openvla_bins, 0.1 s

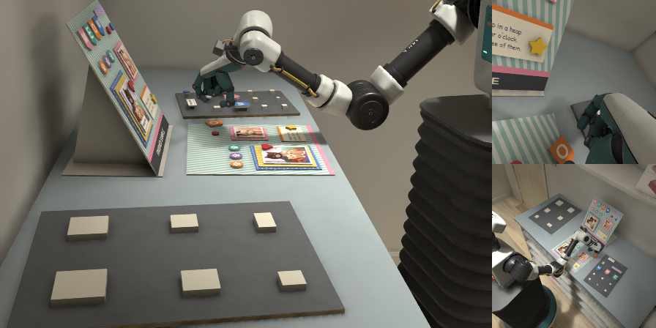R -78 -140 1477, -4 92 39, -79 -27 56, 26, tips 16 19 107, 16 76 108, 6 44 74, -10 40 66, -21 39 59. Base. Camera 506, 4 -92 -39

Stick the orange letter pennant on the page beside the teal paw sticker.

128 127 130 128 140 134 69 128 128 128 128 128 128 128 128 128 128 128 128 128 128 128 128 128 128
